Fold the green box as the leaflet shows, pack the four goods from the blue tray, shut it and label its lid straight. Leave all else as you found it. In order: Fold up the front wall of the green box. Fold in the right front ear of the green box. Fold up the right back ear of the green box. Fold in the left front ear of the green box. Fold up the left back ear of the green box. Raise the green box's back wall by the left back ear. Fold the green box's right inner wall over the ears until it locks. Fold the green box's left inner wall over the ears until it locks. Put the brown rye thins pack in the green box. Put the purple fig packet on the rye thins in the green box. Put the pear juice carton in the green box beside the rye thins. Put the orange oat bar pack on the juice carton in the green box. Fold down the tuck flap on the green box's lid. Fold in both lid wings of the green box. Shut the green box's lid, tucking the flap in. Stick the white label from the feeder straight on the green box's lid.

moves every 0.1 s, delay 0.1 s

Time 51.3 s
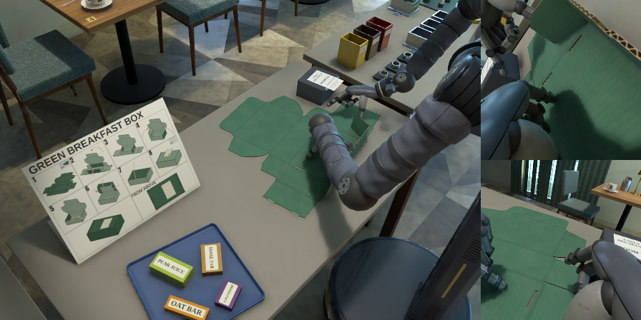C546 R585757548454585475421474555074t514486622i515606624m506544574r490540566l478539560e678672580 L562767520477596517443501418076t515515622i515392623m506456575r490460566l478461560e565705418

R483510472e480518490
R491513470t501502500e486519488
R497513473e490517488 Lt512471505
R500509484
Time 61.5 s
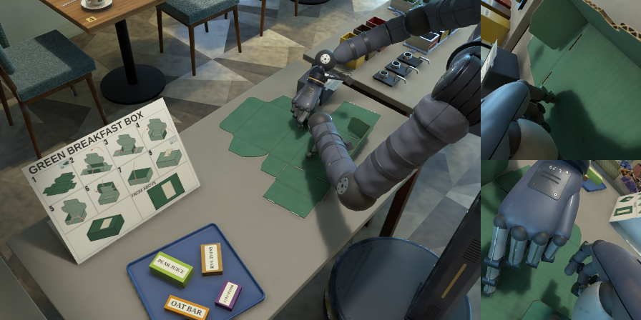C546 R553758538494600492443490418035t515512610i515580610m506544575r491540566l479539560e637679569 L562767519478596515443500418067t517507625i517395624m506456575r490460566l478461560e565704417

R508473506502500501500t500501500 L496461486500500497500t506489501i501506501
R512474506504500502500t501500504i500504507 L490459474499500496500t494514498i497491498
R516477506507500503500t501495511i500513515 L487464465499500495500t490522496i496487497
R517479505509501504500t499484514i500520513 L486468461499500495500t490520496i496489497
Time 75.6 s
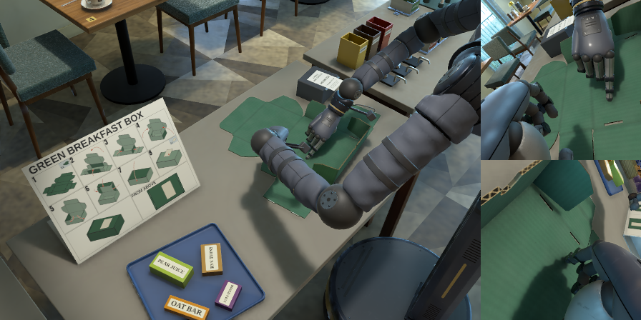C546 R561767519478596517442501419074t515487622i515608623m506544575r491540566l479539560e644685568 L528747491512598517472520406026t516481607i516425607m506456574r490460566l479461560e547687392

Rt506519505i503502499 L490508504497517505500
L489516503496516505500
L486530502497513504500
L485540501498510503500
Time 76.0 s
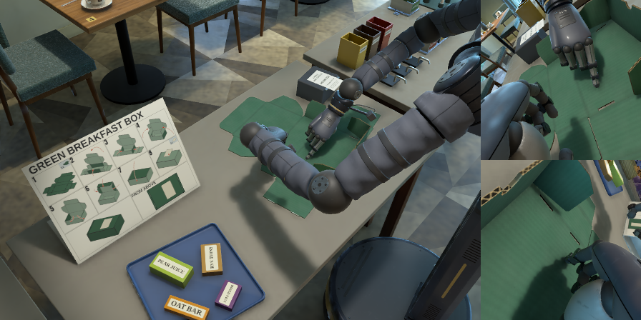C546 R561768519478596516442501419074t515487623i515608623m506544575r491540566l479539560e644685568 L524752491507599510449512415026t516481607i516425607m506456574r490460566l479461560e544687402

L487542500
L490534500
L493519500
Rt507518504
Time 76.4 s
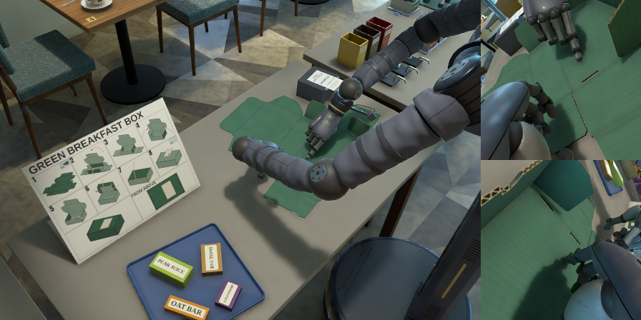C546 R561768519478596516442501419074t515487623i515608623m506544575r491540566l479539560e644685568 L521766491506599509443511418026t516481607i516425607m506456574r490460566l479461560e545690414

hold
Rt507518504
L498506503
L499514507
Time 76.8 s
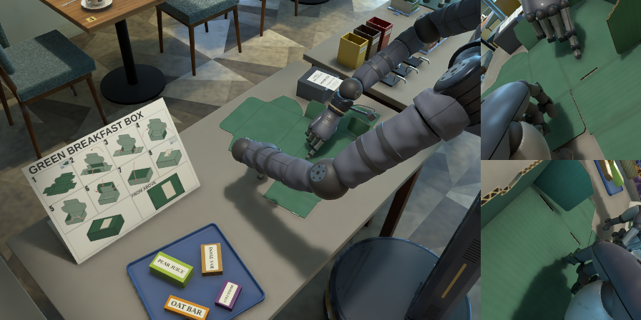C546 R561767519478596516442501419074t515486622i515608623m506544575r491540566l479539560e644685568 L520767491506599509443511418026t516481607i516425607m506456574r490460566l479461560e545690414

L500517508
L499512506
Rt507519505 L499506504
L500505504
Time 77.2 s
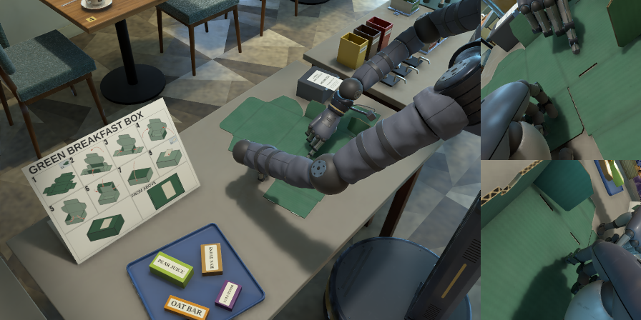C546 R561767519478596517442501419074t515486622i515608623m506544575r491540566l479539560e644685567 L521771493505599509443510418026t517481606i516425607m506456574r490460566l479461560e546691419

Ri504503499 L502505506
L504505508
Rt508519505 L504505509
L503505508
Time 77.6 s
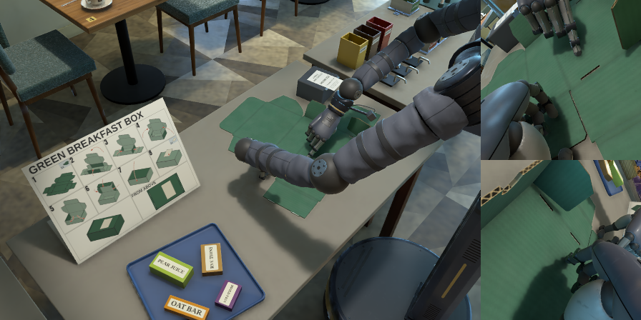C546 R561768519478596516442501419074t515487623i515608623m506544575r491540566l479539560e644685568 L522771495505600509443510418026t516481606i516425607m506456574r490460566l479461560e547691419

L503505507
L503505506t499499500
Rt508518505 L503504506
L503504506t499498499
Rt508517504 L503503506t499497499
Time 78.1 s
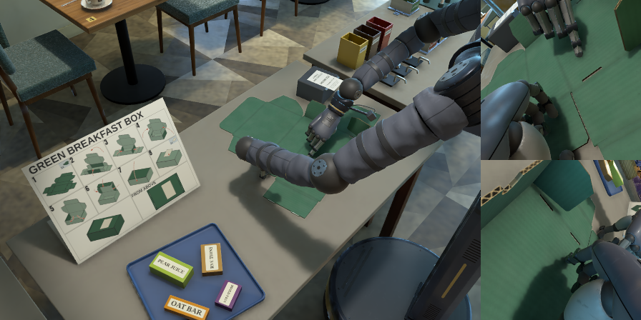C546 R561768519478596516442501418074t515487622i515608623m506544575r491540566l479539560e644684568 L522770496505600508444509418028t516484607i516425607m506456574r490460566l479461560e547692420

L503502506t499496499
L502500506
L502496506
R504519502 L502492506t500495498
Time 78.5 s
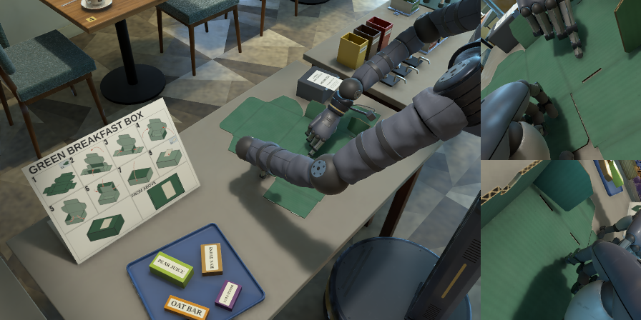C546 R561767519478596516442501418074t515486622i515607623m506544575r491540566l479539560e644684568 L523770496505600508443510418029t516484608i516425607m506456574r490460566l479461560e547692419

R504519501t508519504 L502489507
L504487508t500494497
L505485511t500493497
Rt508519505 L507485513
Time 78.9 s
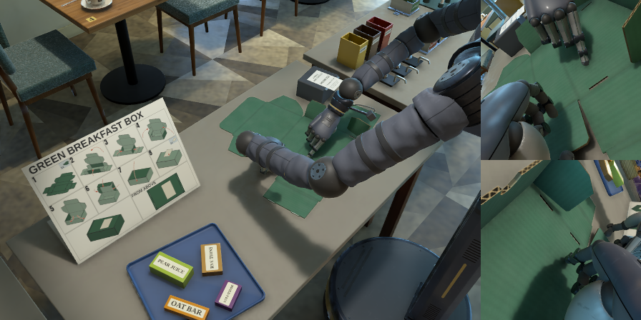C546 R561767519478596516442501418074t515486622i515608623m506544575r491540566l479539560e644684568 L523765496505600508444510418028t516483607i516425607m506456574r490460566l479461560e546691416

L510485516t500493497
Rt508520505 L512487518e496497500
L513489521
L514493522
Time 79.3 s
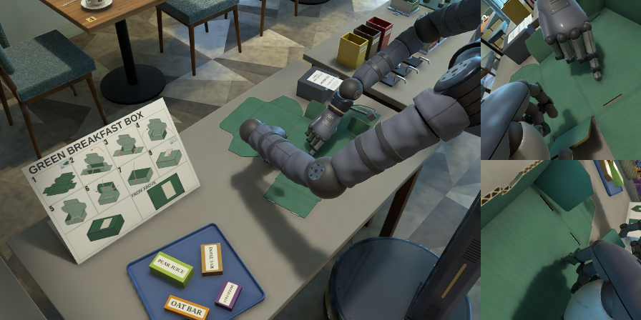C546 R561768519478596516442501418074t515487623i515608623m506544575r491540566l479539560e644684568 L526756500504600509444510418025t516480605i516425607m506456574r490460566l479461560e544689414

L515497523
L513501521t500499500
L513505521t500501501
L512509520t500503502
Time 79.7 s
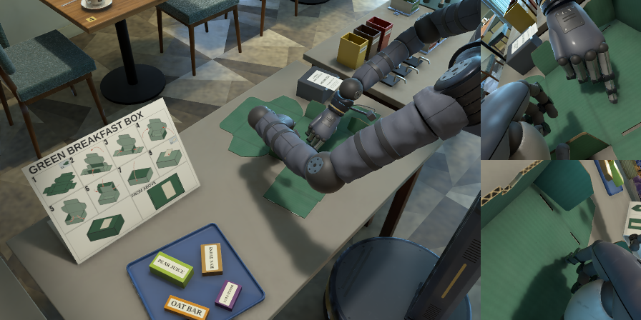C546 R561768519478596517442501419074t515487623i515608623m506544575r491540566l479539560e644685568 L532753509505599509443510418020t516476604i516425607m506456574r490460566l479461560e544689418

Rt508518504 L511515519t500505502
L510519518t500506503
Ri504502499 L510517519t500505502
L510515519
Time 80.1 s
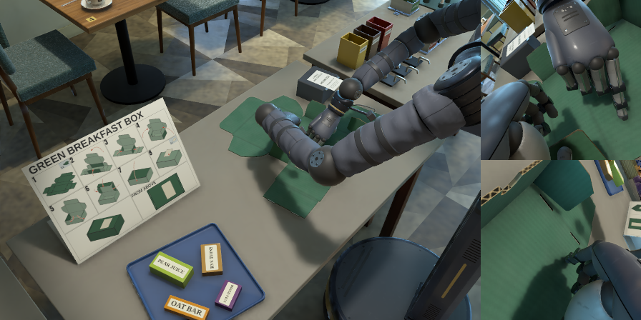C546 R561767519478596517442501419074t515487623i515608623m506544575r491540566l479539560e644685568 L537757516506599509443510418025t516480606i516425607m506456574r490460566l479461560e547691425

L509518517t500502501
L507517513
Ri504502499 L502511507
Rt508519505i504502499 L498504503
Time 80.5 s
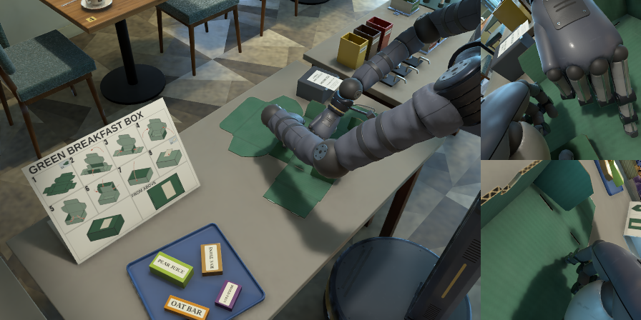C546 R561767519478596517442501419074t515487623i515608623m506544575r491540566l479539560e644685568 L542764523506599509443510418028t516483607i516425607m506456574r490460566l479461560e550693432

Ri504502499
Lt501499499
Ri504502499
L497499501
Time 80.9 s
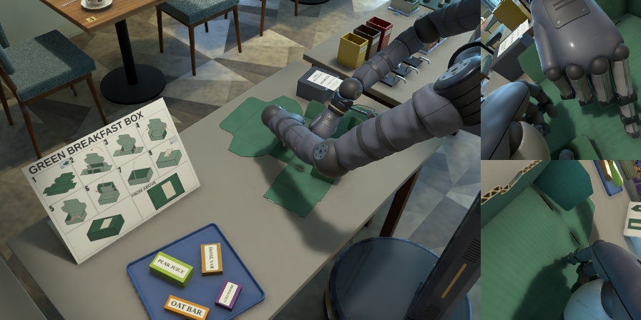C546 R561768519478596516442500418074t515487623i515608623m506544575r491540566l479539560e644685568 L542764523506599509443510418027t516483607i516425607m506456574r490460566l479461560e551693433

L496490499
L495482498t500499500
L495478497
Rt508518504 L494478496500500500500
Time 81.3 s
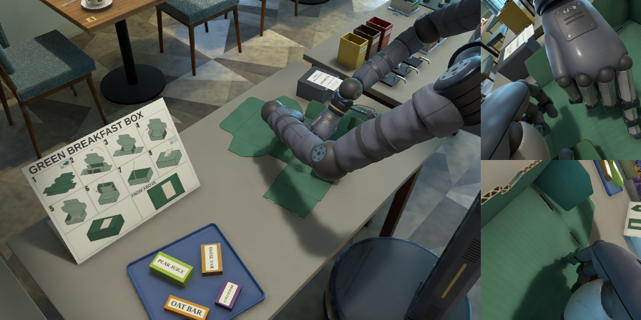C546 R561768519478596516442501418074t515487623i515608623m506544575r491540566l479539560e644685568 L541758522505599509443510418026t517482606i516425607m506456574r490460566l479461560e549692430

L491479493500500502500t499500500e488491485
L488481490500500503500
Rt508518504 L484484487500500505500
Ri503502499 L482489484500500507500
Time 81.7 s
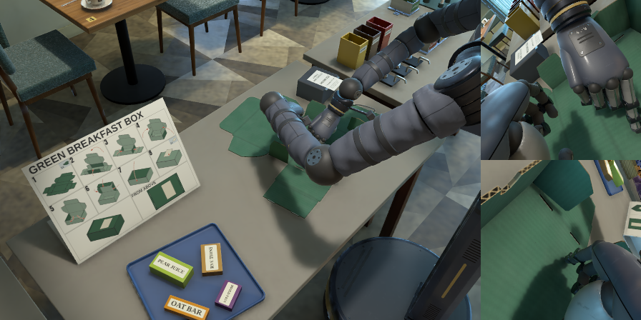C546 R561767519478596516442501419074t515486622i516608623m506544575r491540566l479539560e644685568 L538748518501600509443508418026t516481606i516425607m506456574r490460566l479461560e544689423

L480491482500500507500
L480492482500500507500
Rt508519505 L481492483500500507500
L484495487500500506500
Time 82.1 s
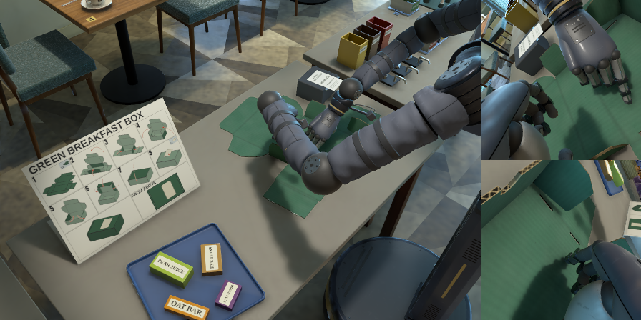C546 R561767519478596516442501418074t515486622i515608623m506544575r491540566l479539560e644685568 L530743510490599510442502418026t516481606i516425607m506456574r490460566l479461560e541686414

Ri503503499 L490498494
hold
L497502502500500500500
hold
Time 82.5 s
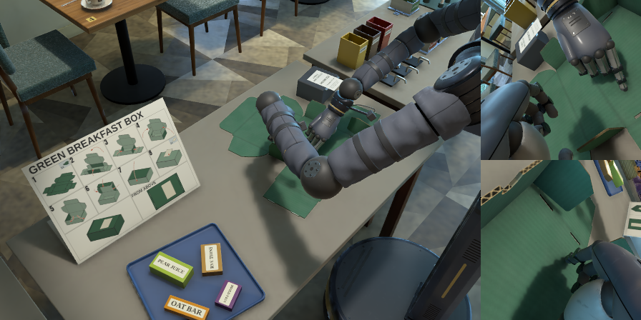C546 R561768519478596516442501418074t515487623i515608623m506544575r491540566l479539560e644684568 L527741507485598510442500418026t516481606i516425607m506456574r490460566l479461560e540684410

hold
Rt508517504i503502499 Li500499501
Lt501503507i500494509m500500508
Ri503501499 Lt502512515i501483516m499495527
Lt502523517i505475515m499469546
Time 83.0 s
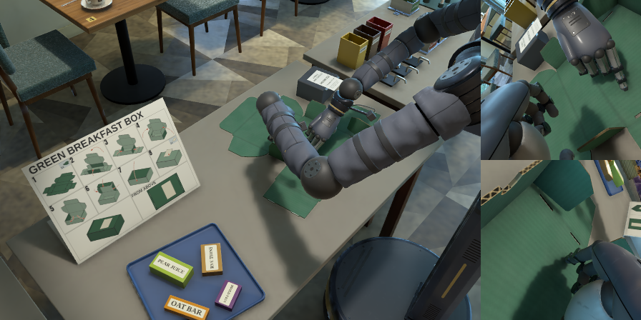C546 R561768519478596517442501418074t515487623i515608623m506544575r491540566l479539560e644685568 L527741507485598510443500418030t517483610i516421614m506457579r490460566l479461560e540684410

Lt499525510i505478507m500446541
Lt500518502i504489501m501450522
Lt497509498i504496499m501468503
Ri504502499 Lm501484500
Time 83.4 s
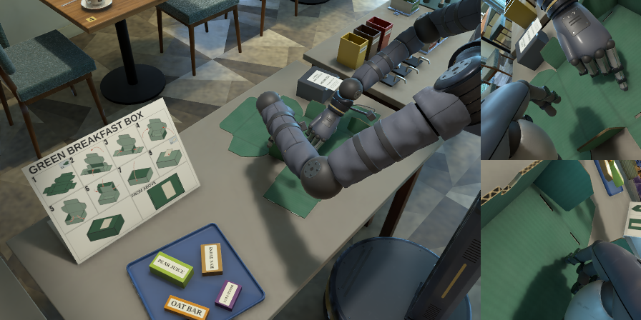C546 R561767519478596516442501418074t515486622i515608623m506544575r491540566l479539560e644685568 L527741507485598510443500418095t517510624i521396625m506405626r490460566l479461560e540684410

hold
Rt509519505
Lm500499500
hold
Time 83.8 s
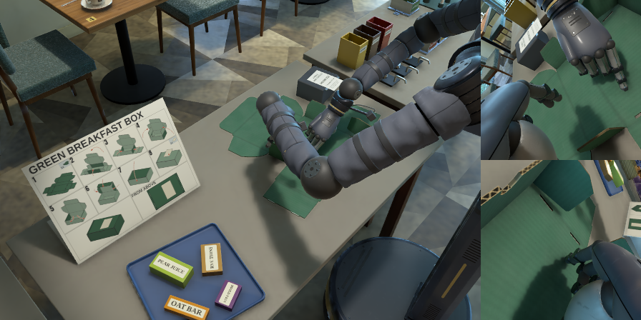C546 R561768519478596516442501418074t515486623i515608623m506544575r491540566l479539560e644685568 L527741507485598510443500418096t515512623i524394624m506394626r490460566l479461560e540684410

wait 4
Ri504503499
hold
Rt508518504
hold
Rt508517504
hold
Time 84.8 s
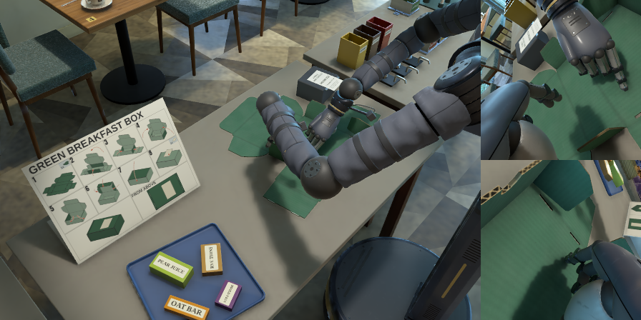C546 R561767519478596517442501418074t515487623i515608623m506544575r491540566l479539560e644685568 L527741507485598510443500418096t515512623i524394624m506393626r490460566l479461560e540684410

Ri503502499
Rt508518504
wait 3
Rt508519505
hold
hold
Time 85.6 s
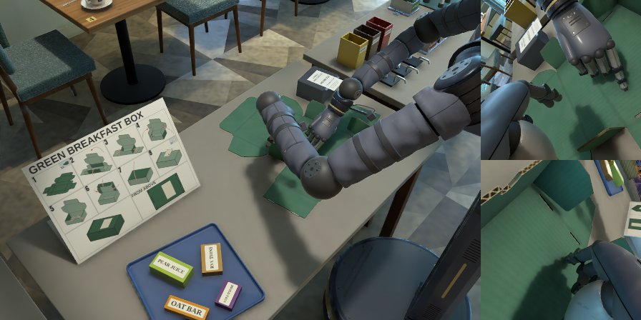C546 R561767519478596516442501418074t515486622i515608623m506544575r491540566l479539560e644685568 L527741507485598510443500418096t515512623i524394624m506393626r490460566l479461560e540684410

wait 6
Rt509518504
Rt509517504
hold
hold
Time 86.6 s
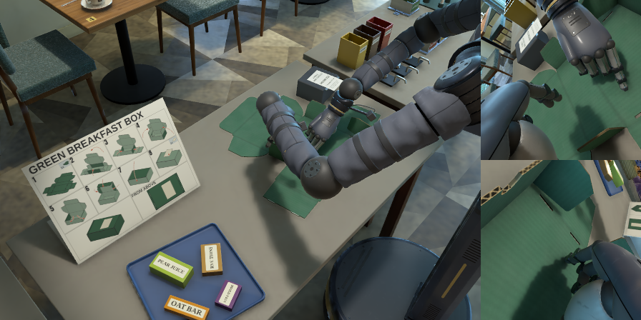C546 R561767519478596516442501418074t515487623i515608623m506544575r491540566l479539560e644685568 L527741507485598510443500418096t515512623i524394624m506393626r490460566l479461560e540684410

Rt509518504
hold
Ri503503499
hold
Rt509519505
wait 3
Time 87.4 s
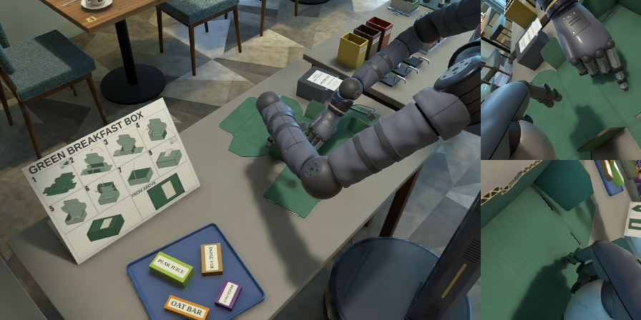C546 R561768519478596516442501418074t515487623i515608623m506544575r491540566l479539560e644684568 L527741507485598510443500418096t515512623i524394624m506393626r490460566l479461560e540684410

Ri504502499
hold
Rt509517504i504501499
hold
Rt509517504
Ri503502499
hold
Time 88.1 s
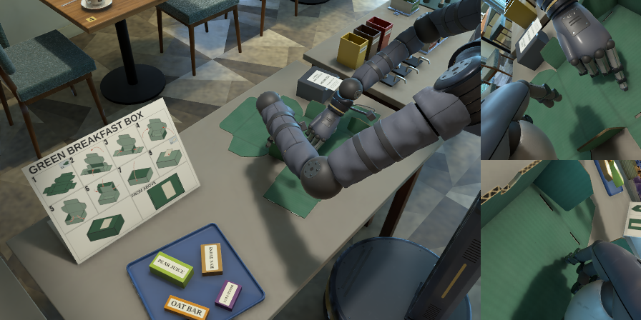C546 R561767519478596516442501418074t515486622i515608623m506544575r491540566l479539560e644685568 L527741507485598510443500418096t515512623i524394624m506393626r490460566l479461560e540684410

hold
L497504501t500490502i500507502m500504500
L496507500t500489502i500510502m500505500
Rt509519504i503502499 L496508499i500508501
Ri503502499 L496507499t500495500i500504500m500504500
Ri503502499 L496507500t500496500i500503500m500504500
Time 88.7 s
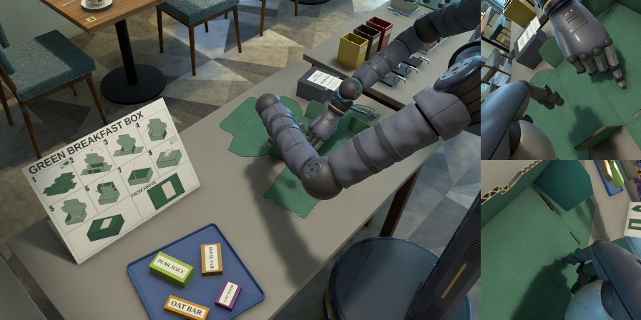C546 R561767519478596516442501418074t515486622i515608623m506544575r491540566l479539560e644684568 L527743506485598510443500418089t515503624i524402626m506397626r490460566l479461560e541685410

Rt509519505i503502499 L496507500t500496500i500504500m500504500
Ri503502499 L496507500t500495500m500504500
L496507500t500496500i500503500m500504500
Rt509519505 L497508500t500496500i500504500m500505500
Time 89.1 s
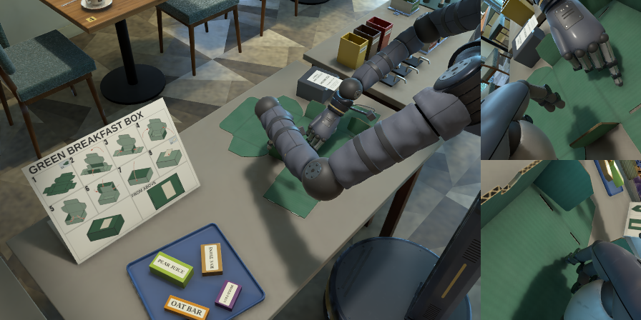C546 R561768519478596516442501418074t515487623i515608623m506544575r491540566l479539560e644684568 L526745505485598510443500418077t515497625i524408626m506403626r490460566l479461560e541685410

L497507500t500496500m500505500
Ri503502499 L497507500t500496500i500504500m500505500
L497506500t500496500i500504500m500505500
Ri503502499 L497506501t500496500i500504500m500505500
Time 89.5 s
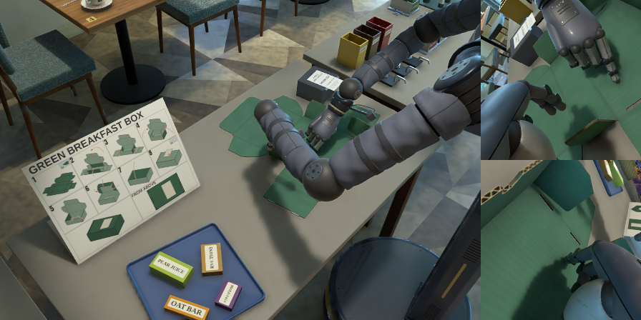C546 R561768519478596516442501418073t515487622i515608623m506544575r491540566l479539560e644684568 L526747505485598510443500418068t515492625i524412626m506409626r490460566l479461560e542686410

Rt509518504 L497506501i500504500m500505500
L497506501t500496500i500504500m500505500
Rt509517504 L497506501i500504500m500505500
Rt509518504 L497505502t500497500i500505500m500505500
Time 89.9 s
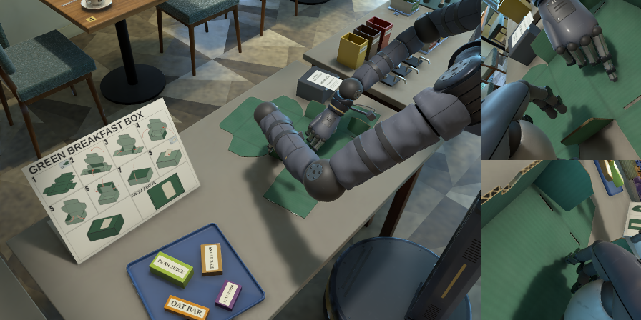C546 R561767519478596516442501418074t515487623i515608623m506544575r491540566l479539560e644685568 L526749505485598510443500418058t515488625i524417626m506415626r490460566l479461560e542686410

L497505502t500497500i500505500m500505500
L497505501t500496500i500505500m500505500
L498506501i500506500m500505500
L498505501t500496500i500506500m500505500
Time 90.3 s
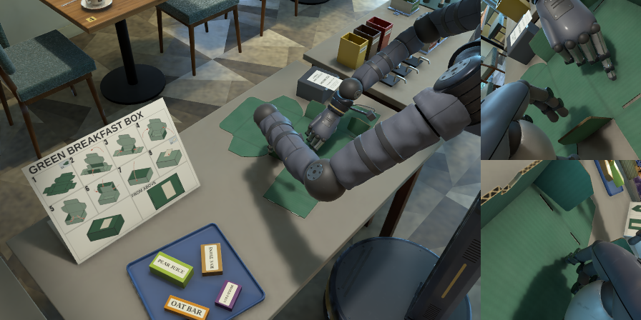C546 R561767519478596517442501418074t515486622i515608623m506544575r491540566l479539560e644685568 L525750505485598510443500418048t515485625i524423626m506421626r490460566l479461560e542687410

Rt509519505 L497505502t500496500i500506500m500505500
L497505502t500496500i500506500m500506500
L497505502t500496500i500506500m500506500
Ri504503499 L497506501t500495500i500506500m500506500
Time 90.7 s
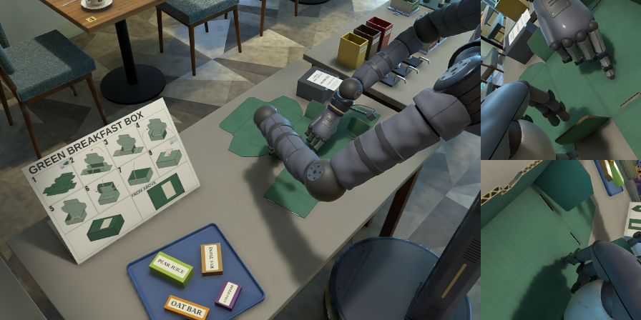C546 R561768519478596516442501418074t515487623i515608623m506544575r491540566l479539560e644684568 L526752505485598510443500418037t515480625i524430626m506427626r490460566l479461560e543687411

L498506501t500495500i500506500m500506500
L498505501t500495500i500506500m500506500
Rt509518504 L498505502t500495500i500506500m500506500
Lt500495500i500507500m500506500
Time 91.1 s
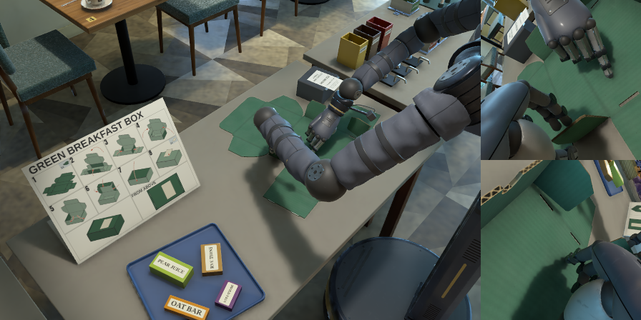C546 R561768519478596516442501418073t515487623i515608623m506544575r491540566l479539560e644684568 L526753504485598510443500418024t515475625i524438626m506435626r490460566l479461560e543688411

Rt509517504 L497504501t500495500i500507500m500506500
Rt509518504 Lt500495500i500507500m500506500
L498503501t500494500i500506500m500506500
L500501501t500494499m500506499
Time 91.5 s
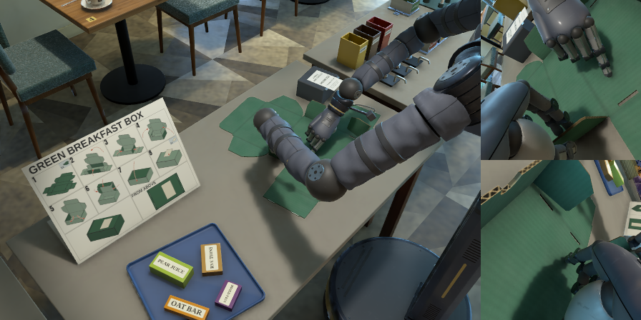C546 R561767519478596517442501418074t515487623i515608623m506544575r491540566l479539560e644685568 L525754504485598510443500418010t515469625i524446626m506443626r490460566l479461560e543688411

L502499500t500494500m500505500
Ri503502499 L506497497500500500500t501494498i499505498m500503498r500500499
R504519501i503502499 L510495495t502483494i497510496m500506496r500500497l500500498
L514496493501500501500t504472487i496515493m499510493
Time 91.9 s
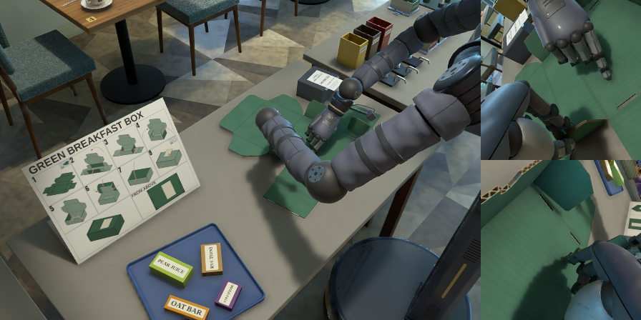C546 R561767519478596516442501418074t515487623i515608623m506544575r491540566l479539560e644685568 L527753504485598510443500418001t514465625i524450626m506449625r490460566l479461560e544688409

L517496492501500501500t505469485i495515493m499510493r500500497l501500497
Rt509519505 L520498490501500501500t506469486i497516493m499510495r500500497
L522501489500500501500r500500497l501499497
L523507488500500501500i495514494r500500497
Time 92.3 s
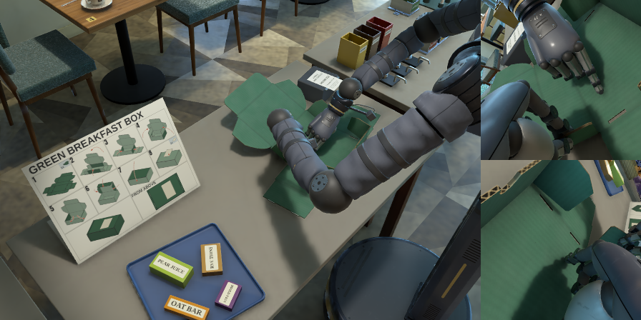C546 R561767519478596516442501418074t515486623i515608623m506544575r491540566l479539560e644684568 L533751501483598512443500418000t513463624i522452625m507451622r490460563l479461557e545688402

L523511488i495512494r500500497l500500498
L521516487500501500500r500500497l500500498
Ri503502499 L519521487t508469485l500500498
Ri503502499 L516524488499500500500e508504490
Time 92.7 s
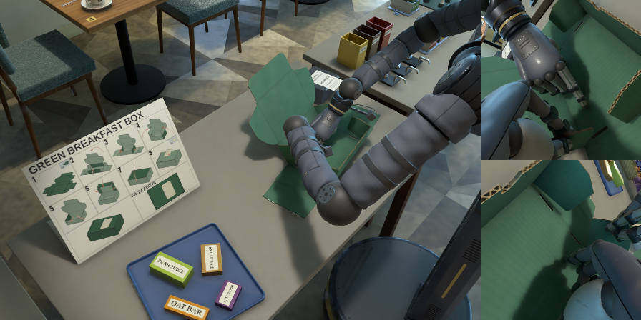C546 R561768519478596516442501418073t515487623i515608623m506544575r491540566l479539560e644684568 L542751497480597514443500418000t512464624i522453625m508452622r490460560l479460554e548689395

Ri503502499 L512525491499500500500t510468485i499513494r499499498l500499498
Rt509517504i503502499 L506519495
Ri503502499 L500512498499500499500
Ri503502499 Lr500498499l500499499
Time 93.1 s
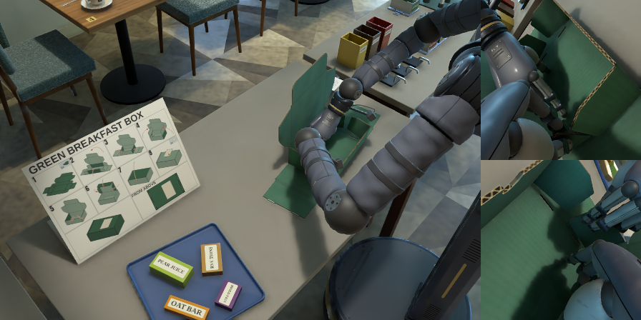C546 R561768519478596516442501418074t515487623i515608623m506544575r491540566l479539560e644685568 L549758492478596515443500418000t512464624i521453624m508452622r490459557l479459552e551690391

hold
R503516501
R503504501
R503487501 L497506501
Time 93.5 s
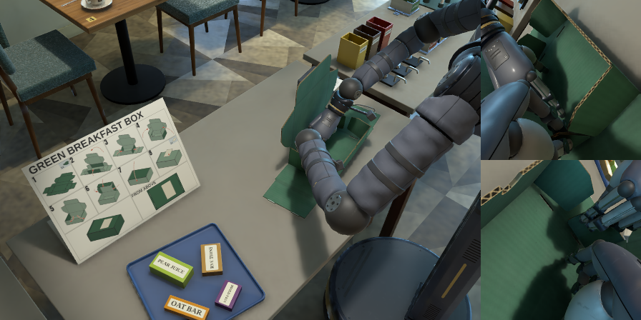C546 R562767519479596517442501418073t515488623i515608623m506544575r491540566l479539560e644685568 L549759492477596516443500418000t512464624i521453624m508452622r490458556l478458551e552691391

R502468499e507487513
R500453501t501500500i499501499e507481517
R506451505t494488498i498500500e511479519 Lt510468485i498512495m497510495r500499500
R512456511t492496498i497496501e517479520 L499505501500499499500
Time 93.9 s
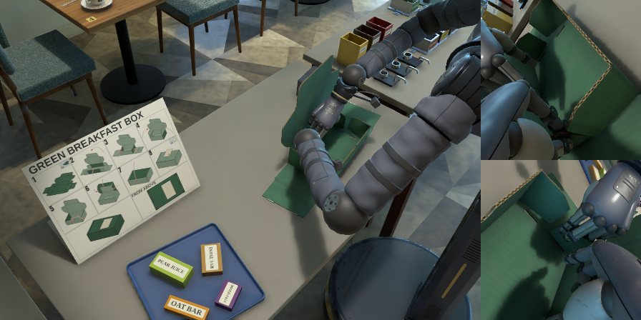C546 R562755519479597515443500418057t523503626i518606624m506544575r491540566l479539560e647680573 L549759492478596515443500418000t512464624i521453624m508452622r490458556l478458551e552691391

R522466520t494505498i499489501e526477521 L500505504501494499500
R530477527t497510496i499489501e534475520 L502504506503489498500i495508497
R534487533t499510492i500487496e538474518 L503504508504485498500
R534494537498500499500t500512485i500488489e539474515 L503504510505483499500
